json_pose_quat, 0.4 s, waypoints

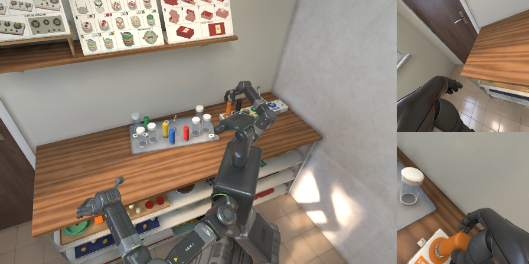R 190 -808 1001, 0 1 -100, 80 -60 0, 42, tips 16 17 125, 24 75 126, 6 74 126, -11 42 57, -22 41 51. L 508 338 1110, 0 0 -100, -100 0 0, 96, tips 15 12 123, 21 -106 124, 4 -106 125, -13 -107 122, -28 -104 102. Base. Camera -9 707 2064, 20 -71 -68, -95 -31 4
{"right": {"position": [0.190, -0.808, 1.001], "rotation": [0.003, -0.894, -0.449, -0.002], "gripper": 0.042, "thumb": [0.016, 0.017, 0.125], "index": [0.024, 0.075, 0.126], "middle": [0.006, 0.074, 0.126], "ring": [-0.011, 0.042, 0.057], "little": [-0.022, 0.041, 0.051]}, "left": {"position": [0.508, 0.338, 1.110], "rotation": [0.001, -0.707, 0.707, 0.001], "gripper": 0.096, "thumb": [0.015, 0.012, 0.123], "index": [0.021, -0.106, 0.124], "middle": [0.004, -0.106, 0.125], "ring": [-0.013, -0.107, 0.122], "little": [-0.028, -0.104, 0.102]}, "base": [0.000, 0.000, 0.000]}

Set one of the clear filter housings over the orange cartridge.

{"right": {"position": [0.293, -0.709, 1.022], "rotation": [0.001, -0.887, -0.461, 0.001], "gripper": 0.071, "thumb": [0.015, 0.004, 0.125], "index": [0.024, 0.090, 0.126], "middle": [0.007, 0.089, 0.126], "ring": [-0.010, 0.040, 0.064], "little": [-0.021, 0.039, 0.058]}, "left": {"position": [0.509, 0.338, 1.110], "rotation": [0.000, -0.707, 0.707, 0.001]}}
